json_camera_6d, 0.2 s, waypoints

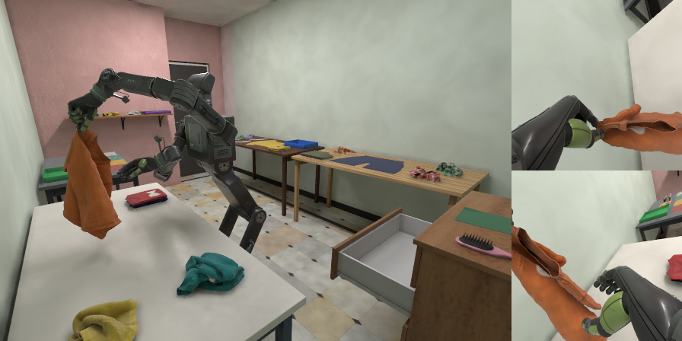R -564 18 1081, -47 61 -63, -85 -14 50, 60, tips 15 9 125, 21 84 126, 4 84 126, -13 85 122, -28 86 110. L -659 -154 937, -10 97 -21, 97 5 -23, 0, tips 15 -41 125, 16 -56 127, 6 -45 63, -10 -43 56, -22 -42 51. Base. Camera 1370, -2 -96 -27
{"right": {"position": [-0.564, 0.018, 1.081], "rotation": [-0.222, -0.780, -0.586, -0.853, -0.136, 0.504], "gripper": 0.060, "thumb": [0.015, 0.009, 0.125], "index": [0.021, 0.084, 0.126], "middle": [0.004, 0.084, 0.126], "ring": [-0.013, 0.085, 0.122], "little": [-0.028, 0.086, 0.110]}, "left": {"position": [-0.659, -0.154, 0.937], "rotation": [0.212, 0.224, 0.951, 0.973, 0.047, -0.228], "gripper": 0.000, "thumb": [0.015, -0.041, 0.125], "index": [0.016, -0.056, 0.127], "middle": [0.006, -0.045, 0.063], "ring": [-0.010, -0.043, 0.056], "little": [-0.022, -0.042, 0.051]}, "base": [0.000, 0.000, 0.000]}

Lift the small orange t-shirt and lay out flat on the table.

{"right": {"position": [-0.564, 0.018, 1.081], "rotation": [-0.222, -0.780, -0.586, -0.853, -0.136, 0.503], "gripper": 0.060, "thumb": [0.014, 0.009, 0.125], "index": [0.022, 0.084, 0.126], "middle": [0.004, 0.084, 0.125], "ring": [-0.013, 0.085, 0.122], "little": [-0.028, 0.086, 0.110]}, "left": {"position": [-0.659, -0.154, 0.937], "rotation": [0.212, 0.224, 0.951, 0.973, 0.047, -0.228], "gripper": 0.000, "thumb": [0.020, -0.081, 0.102], "index": [0.026, -0.014, 0.101], "middle": [0.006, -0.045, 0.062], "ring": [-0.010, -0.043, 0.056], "little": [-0.022, -0.042, 0.051]}, "base": [0.000, 0.000, 0.000]}
